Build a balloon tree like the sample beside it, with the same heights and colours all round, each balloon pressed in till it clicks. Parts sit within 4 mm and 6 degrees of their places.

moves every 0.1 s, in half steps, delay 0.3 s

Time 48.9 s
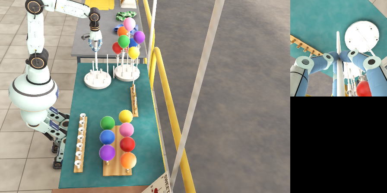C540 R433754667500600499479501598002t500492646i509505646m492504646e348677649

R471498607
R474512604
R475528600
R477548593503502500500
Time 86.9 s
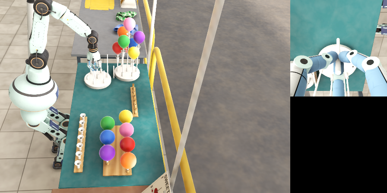C540 R429791662502600500409502541003t500490646i508504646m492505646e357678651

R460502595
R463524592501498502500
R467544581501496502500
R474566565
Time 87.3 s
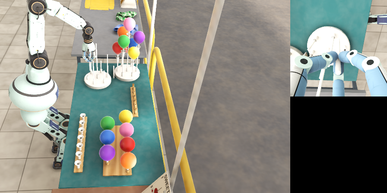C540 R419787683501600500407501538003t500490646i508504646m492505646e354678649

R482584550501498502500
R491588532501498502500
R494584518503498500500
R497566508503498500500
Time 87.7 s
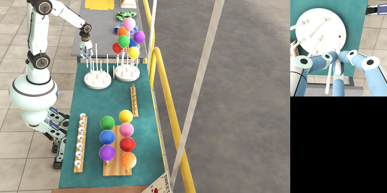C540 R412799699501600500407501536003t500490646i508504646m492505646e364680657

R498544504
R501518502
R500506500i487494492m511492492
hold
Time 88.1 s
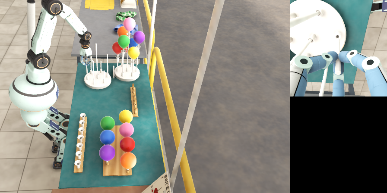C540 R411815702500600501406500535003t500490646i508504646m492505646e373684665

hold
R501504502
R504508502
R503512500
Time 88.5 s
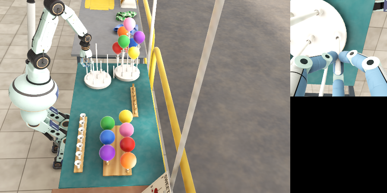C540 R411817702500600501406500535003t500490646i507504646m492504646e374684666

R500512500
R500512500
R500510500
R500506500
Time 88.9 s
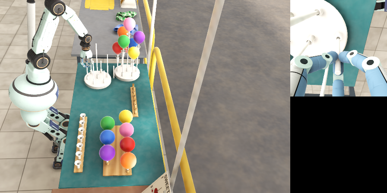C540 R411819703500600501406500535003t500490646i507504646m491504646e376685667

hold
hold
R498514501499500498500
R498528504
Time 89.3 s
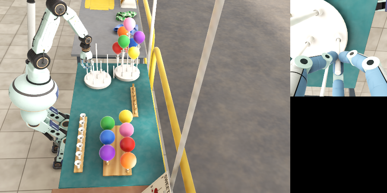C540 R411821703500600501406500535003t500490646i507504646m491504646e377686668

R500534503497500500500
R500530500
R499518498
hold
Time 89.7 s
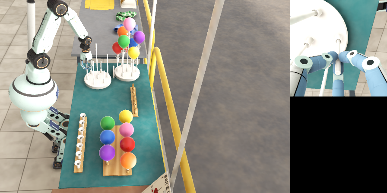C540 R411825703501600500406500535003t500490646i507504646m491504646e380688671

R500500500
hold
Rt500507496i491495495m509495495
Rt500502499i497498499m503498499
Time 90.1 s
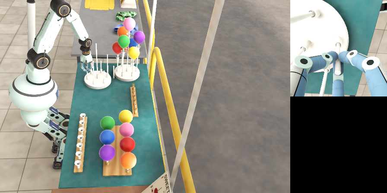C540 R411828703501600500406501534003t500490646i507504646m491504646e381690673

Rt500499500i501501500m499500500
Rt500497500i503502500m497501500
Rt500495500i504503500m496502500
Rt500491500i509505500m492505500
Rt500493500i507504500m494504500
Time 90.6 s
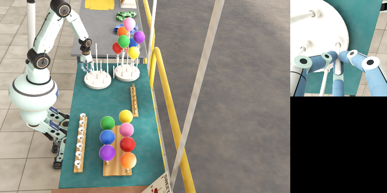C540 R411828703501600500406501534006t500489646i509505647m490505646e381690673

hold
hold
hold
hold
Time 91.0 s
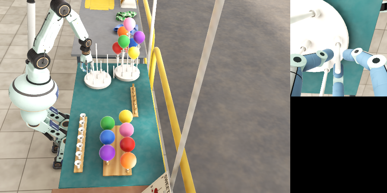C540 R411828703501600500406501534022t500480646i516509646m484509646e381690673

hold
R500480500
R500458500t500493500i506503500m494504500
R500444500t500488500i511506500m489507500
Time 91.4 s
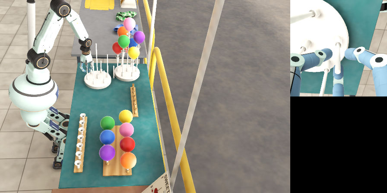C540 R411828703501600500406501534023t500480646i517510646m483509646e381690673

R500434500500504500500
R502416499500512500500
R503402495500522500500
R504396489500528500500
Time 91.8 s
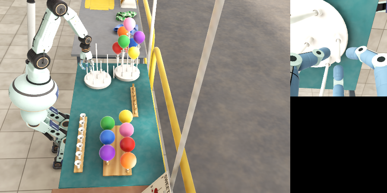C540 R411818703501600500406501535039t500472646i523513646m477513646e373684666

R507398483500530500500
R510410475498530501500
R514424467500530503500
R519444460500526500500
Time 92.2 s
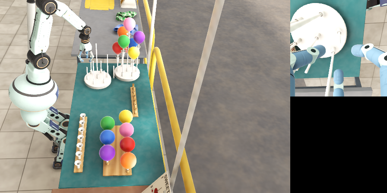C540 R412796701502600500414501551048t500468646i528516646m472516646e360679654

R521460453500524500500
R524480445498526501500
R526500438498526501500
R529516433499528498500
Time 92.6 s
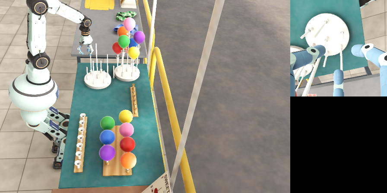C540 R415781693501600500426501568048t500468646i528516646m472516646e352677648

R528530431499532498500
R525540428498536501500
R524546427498538501500
R521548426499538498500
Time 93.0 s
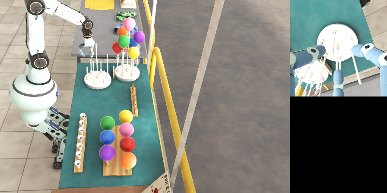C540 R421782679501600500443500582048t500468646i528516646m472516646e351677649

R517548425499536498500
R510548426499536498500
R507546425499538498500
R504548422497538500500
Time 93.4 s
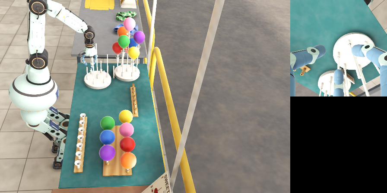C540 R426792662500600500468500595048t500468646i528516646m472516646e358678651

R502548422497538500500
R499548422499538498500
R497550420499538498500
R495552417497538500500
